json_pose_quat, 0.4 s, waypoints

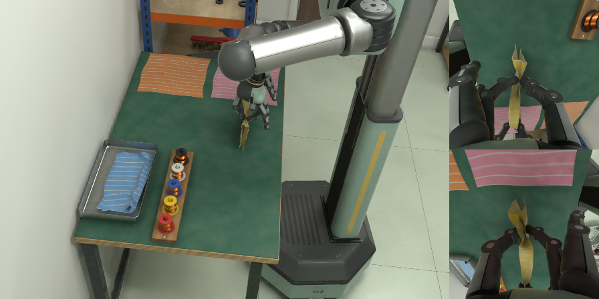R 312 -83 116, 14 -3 -99, -98 12 -14, 0, tips 0 -10 146, 23 84 143, 0 7 149, -23 87 142. L 349 80 136, 15 -2 -99, 98 -14 15, 0, tips 0 1 144, 23 -78 145, 0 -17 145, -23 -79 145. Base. Camera 509 1373 1294, -6 -70 -71, -100 4 4
{"right": {"position": [0.312, -0.083, 0.116], "rotation": [0.044, -0.660, 0.748, -0.057], "gripper": 0.000, "thumb": [0.000, -0.010, 0.146], "index": [0.023, 0.084, 0.143], "middle": [0.000, 0.007, 0.149], "ring": [-0.023, 0.087, 0.142]}, "left": {"position": [0.349, 0.080, 0.136], "rotation": [0.058, 0.753, 0.653, 0.048], "gripper": 0.000, "thumb": [0.000, 0.001, 0.144], "index": [0.023, -0.078, 0.145], "middle": [0.000, -0.017, 0.145], "ring": [-0.023, -0.079, 0.145]}, "base": [0.000, 0.000, 0.000]}

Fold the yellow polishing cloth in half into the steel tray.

{"right": {"position": [0.360, -0.089, 0.137], "rotation": [0.058, -0.659, 0.746, -0.073], "thumb": [0.000, 0.006, 0.139], "index": [0.023, 0.088, 0.140], "middle": [0.000, -0.017, 0.136], "ring": [-0.023, 0.089, 0.140]}, "left": {"position": [0.397, 0.075, 0.157], "rotation": [0.074, 0.752, 0.652, 0.063], "thumb": [0.000, -0.011, 0.138], "index": [0.023, -0.079, 0.145], "middle": [0.000, -0.003, 0.139]}}
